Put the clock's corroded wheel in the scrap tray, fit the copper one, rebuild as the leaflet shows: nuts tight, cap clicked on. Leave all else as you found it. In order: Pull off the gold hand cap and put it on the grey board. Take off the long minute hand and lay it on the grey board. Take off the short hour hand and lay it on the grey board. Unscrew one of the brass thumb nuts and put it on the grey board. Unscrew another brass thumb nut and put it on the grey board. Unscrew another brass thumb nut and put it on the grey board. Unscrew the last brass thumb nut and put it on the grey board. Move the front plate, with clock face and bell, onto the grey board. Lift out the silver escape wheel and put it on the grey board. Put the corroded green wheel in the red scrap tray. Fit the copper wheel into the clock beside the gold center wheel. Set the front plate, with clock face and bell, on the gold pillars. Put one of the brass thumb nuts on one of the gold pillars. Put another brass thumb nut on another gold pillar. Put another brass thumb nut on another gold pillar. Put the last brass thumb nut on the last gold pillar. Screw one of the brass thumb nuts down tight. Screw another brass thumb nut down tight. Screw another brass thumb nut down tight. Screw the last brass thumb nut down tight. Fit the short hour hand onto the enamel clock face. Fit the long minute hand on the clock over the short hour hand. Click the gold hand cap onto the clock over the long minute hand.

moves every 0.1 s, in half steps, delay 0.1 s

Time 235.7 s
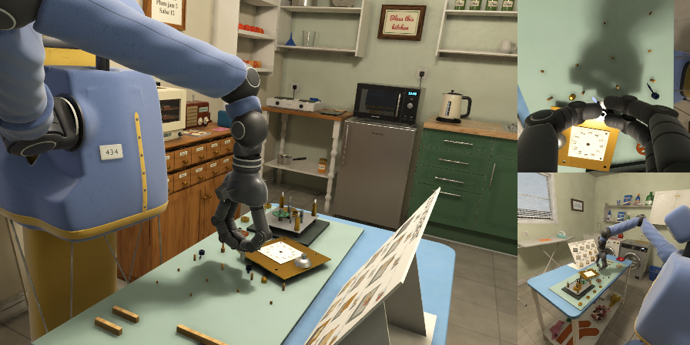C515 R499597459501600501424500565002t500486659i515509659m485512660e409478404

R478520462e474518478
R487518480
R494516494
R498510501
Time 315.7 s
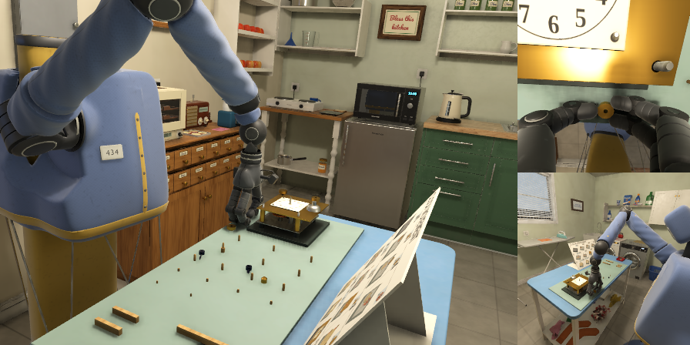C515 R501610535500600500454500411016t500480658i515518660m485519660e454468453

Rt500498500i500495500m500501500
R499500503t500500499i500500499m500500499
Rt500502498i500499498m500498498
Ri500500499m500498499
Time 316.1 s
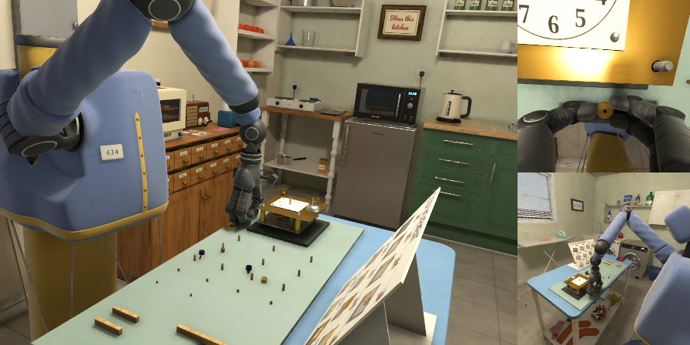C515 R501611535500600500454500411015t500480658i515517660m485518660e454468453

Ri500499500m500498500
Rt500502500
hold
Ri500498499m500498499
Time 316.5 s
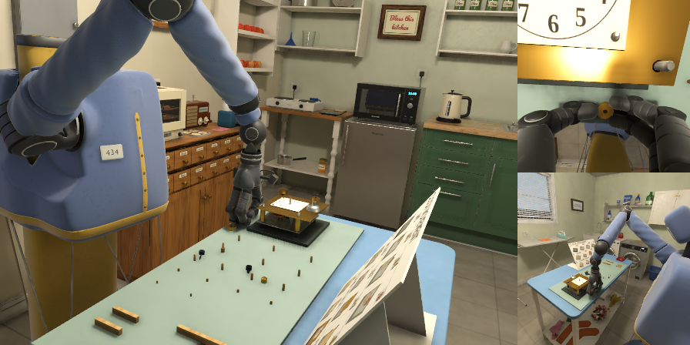C515 R501611535500600500454500411015t500480658i515517660m485517660e454468453

R498496501m500497499
R498488501
R499478503
R499468503
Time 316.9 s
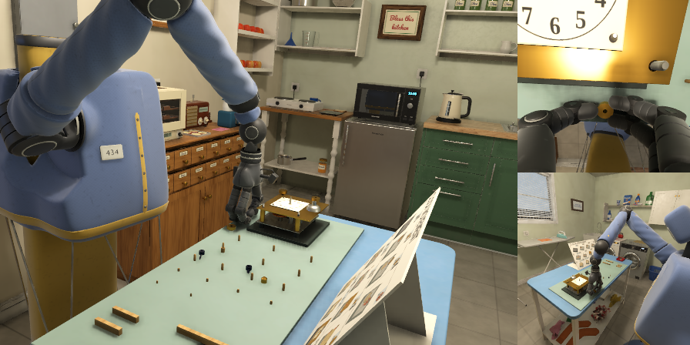C515 R501608535500600500454500411014t500480658i515516660m485517660e453467452

R501462502e482476505
R501460502
R501458502498498501500t500503498
R505450497498492501500
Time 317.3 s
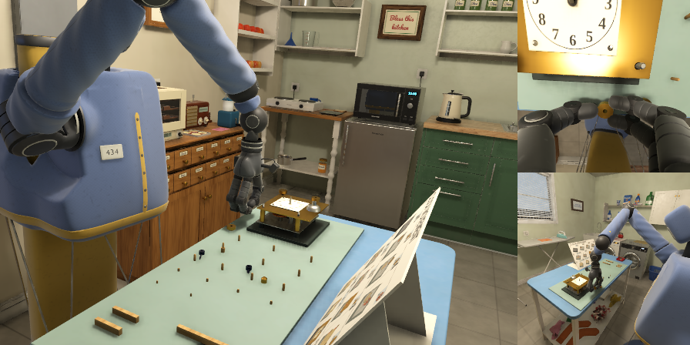C515 R501600535500600500455500411014t500480658i515516660m485517660e449461453

R515438490500484500500
R540430473500468500500t500503499i500498499
R564430455500454500500i500497499e463458512
R579446445501442502500m500497499e466454529
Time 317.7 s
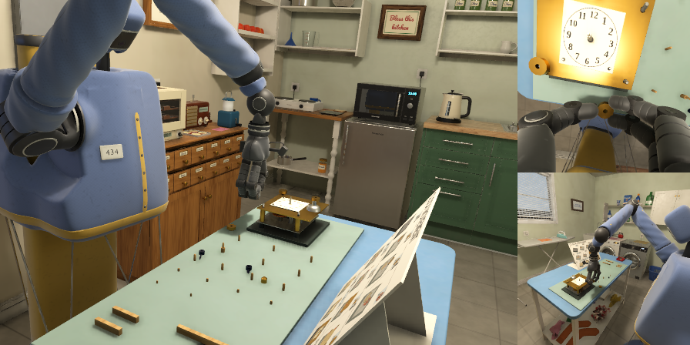C515 R509586528500600500476500403014t500481658i515516660m485517660e441453454

R581464442500434500500e483468532
R580480443500428500500e498484527
R578492444500424500500
R568504450499428498500
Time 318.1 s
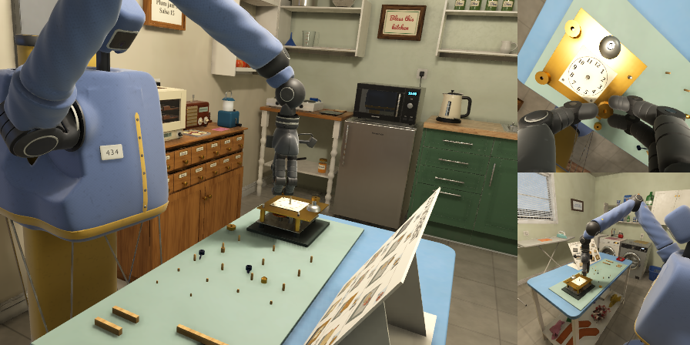C515 R527581515499600501528501404014t500480658i515516660m485517660e439448460

R554514461499438498500
R533518477499456498500
R515518490499472498500
R505510497501486497500
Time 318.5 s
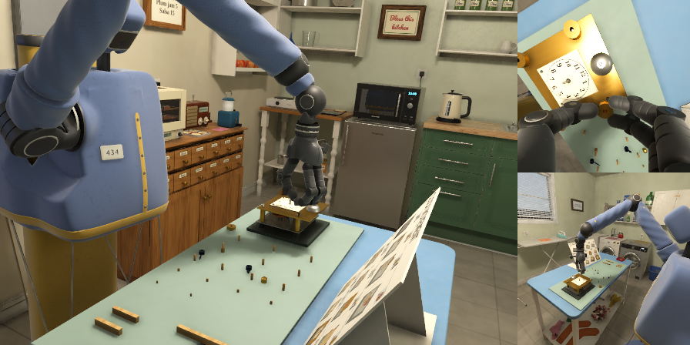C515 R535584509499600500558500419014t500480658i515516660m485517660e442449464

R501504502501494497500
hold
R499498503
hold
hold
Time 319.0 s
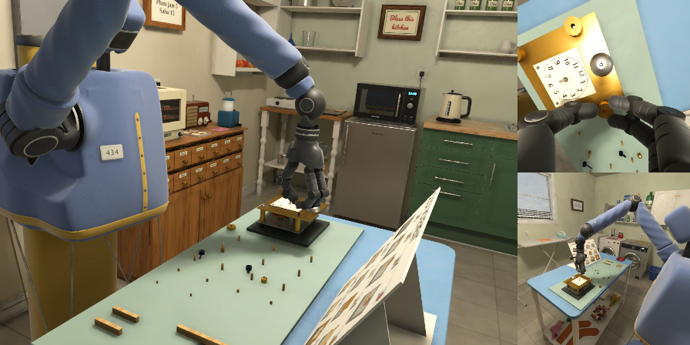C515 R535586509500600500562500422014t500480658i515516660m485517660e442449463

hold
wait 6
R499510503498500501500
R501522502
R501522502
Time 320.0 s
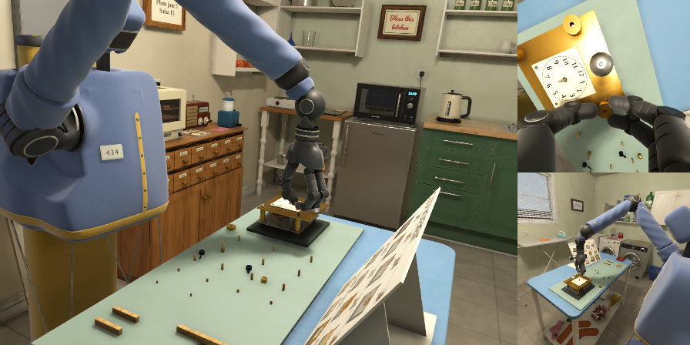C515 R535588509500600500562500422014t500480658i515516660m485517660e444450464

R499516503
R498512504
R499512503
hold
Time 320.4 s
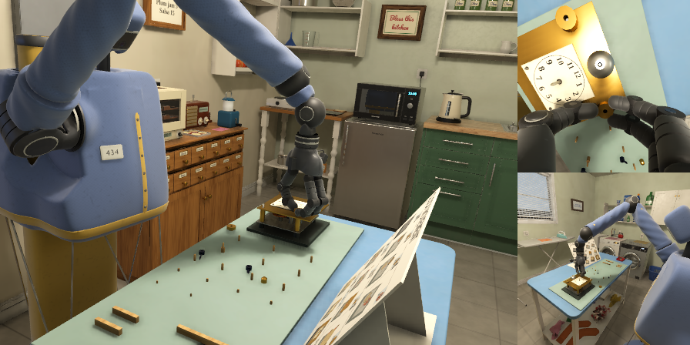C515 R535592509500600500562500421014t500481658i515516660m485517660e446452463

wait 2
Ri500498500
Rt500501500i500499500m500499500
Rt500499500i500501500m500501500
Rt500498500i500502500m500502500
Rt500496500i500504500m500504500
Rt500496500i500504500m500504500
Rt500498500
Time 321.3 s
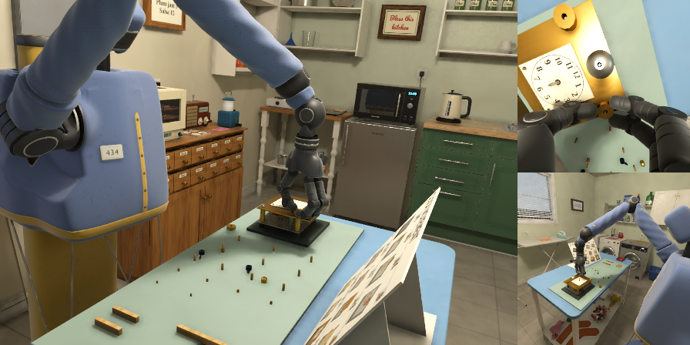C515 R535592509500600500562500421018t500479658i515518660m485519660e446452463

Rt500499500i500503500m500502500
hold
hold
R499496503
R499486503
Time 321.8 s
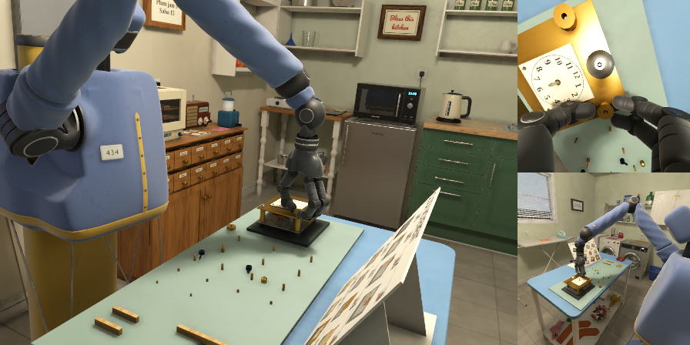C515 R535592509500600500562500421024t500476658i515522660m485522660e446452463

R497472502500502500500t500499500i500501500m500501500
R480464506500508500500
R458464512500518500500m500501500
R425474519498534501500e460480473
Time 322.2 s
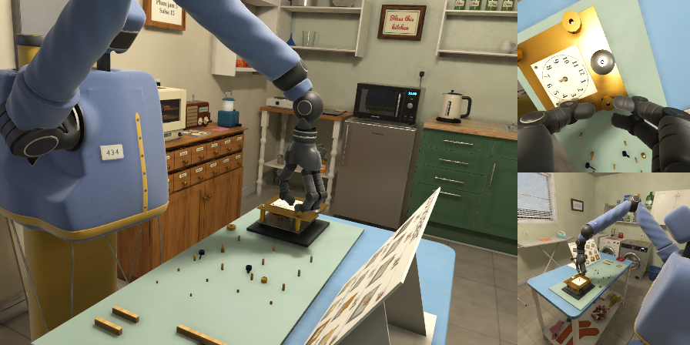C515 R533586509500600500558500419025t500475658i515523660m485523660e443450463

R399488523498550501500e459492453
R385506528500566500500e476536409
R384524526500578500500e503584377
R400540521499580503500e517588399
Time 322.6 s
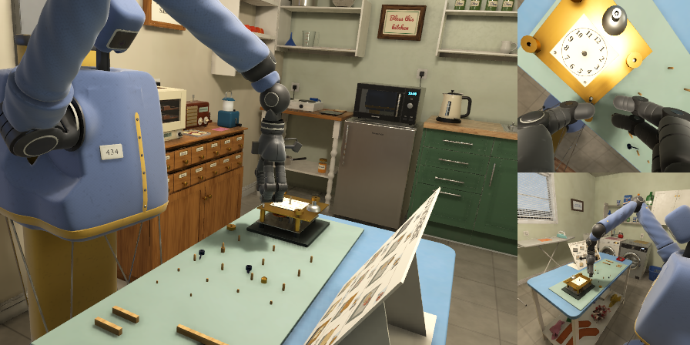C515 R507586515501600500513499401026t500475658i515523660m485523660e434454444

R417552519499580503500e519566441
R436556519499574503500e522550467
R459554514499562503500e524544478
R478546507501546502500e523538488
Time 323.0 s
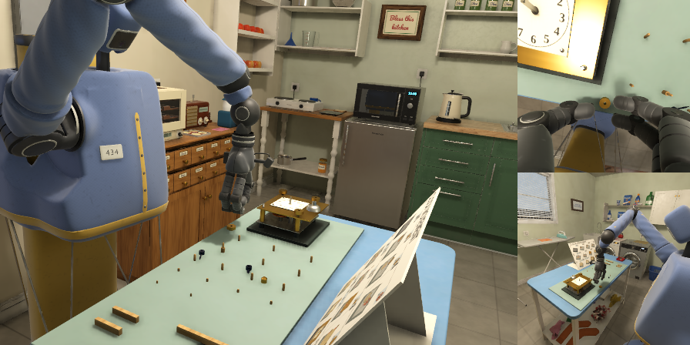C515 R495597517500600500465500406026t500475658i515523660m485523660e437464436

R490534504500530500500e517528489
R497514502500516500500
hold
R499498503
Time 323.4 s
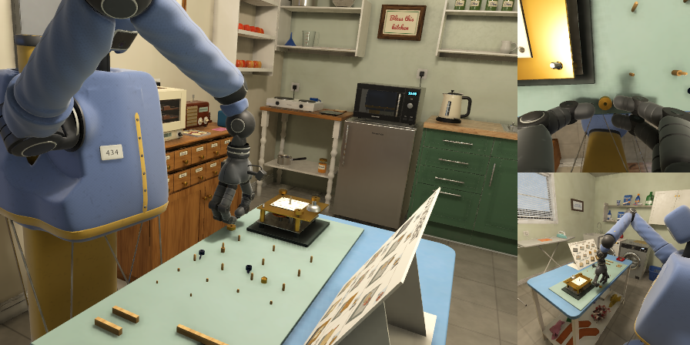C515 R492603518500600500446500416026t500475658i515523660m485523660e441469434

hold
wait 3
R498510504
R497522502
R497526502
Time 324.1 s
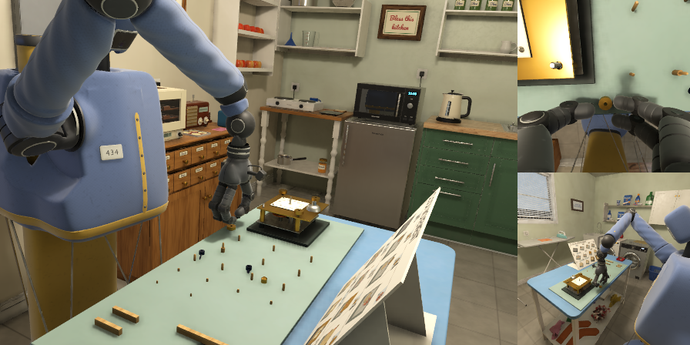C515 R492604518500600500447500415026t500475658i515523660m485523660e441470434

R499524503499500498500
R499520503
R498514504
hold
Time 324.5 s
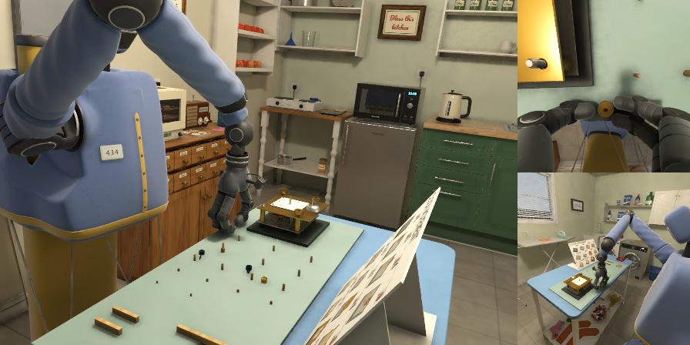C515 R492610518500600500447500415026t500475658i515523660m485523660e444473433

hold
Rt500504501i500496500m500496500
Rt500505501i500495500m500495500
Rt500505500i500495500m500495500
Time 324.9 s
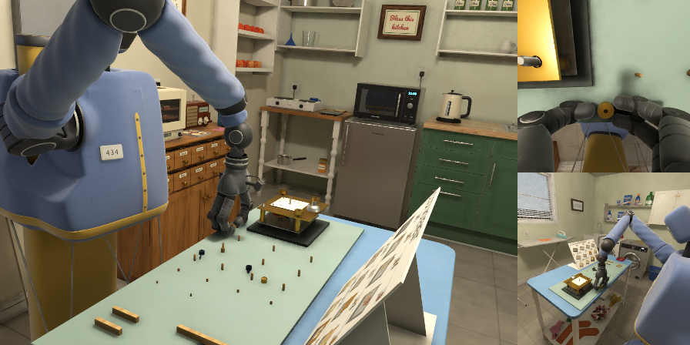C515 R492611518500600500447500415025t500476658i515523660m485523660e445474433

Rt500504500i500495500m500495500
Rt500503500i500495500m500495500
Rt500498500i500499500m500499500
Rt500500499i500499499m500499499
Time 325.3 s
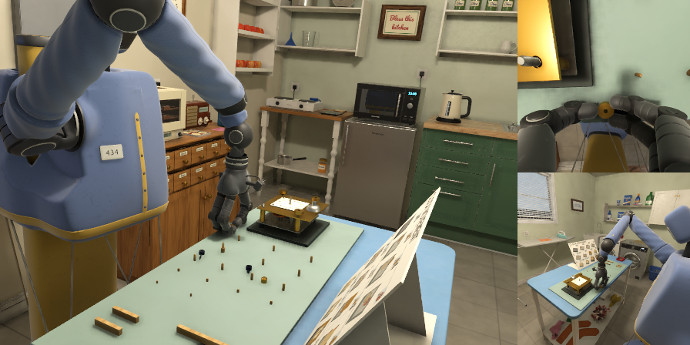C515 R492610518500600500447500415014t500481659i515517661m485517661e445474433

Rt500502497i500498498m500498498
hold
Rt500504498i500497499m500497499
hold
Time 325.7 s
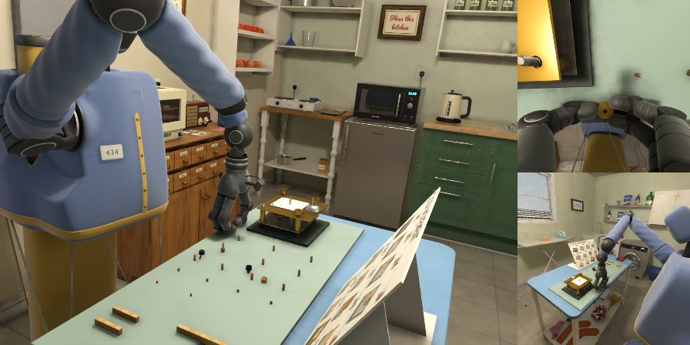C515 R492611518500600500447500415014t500480658i515517660m485517660e445474433

hold
R501484502m500497499
R501470502500498500500
R507454503500496500500
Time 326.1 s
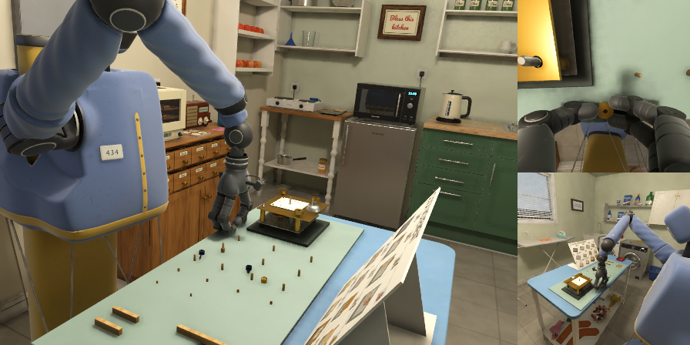C515 R492610518500600500447500415014t500481658i515516660m485517660e444473433

R515442505500492500500e478466509
R535428506500482500500e478456521
R550422509498474501500
R559430510498466501500
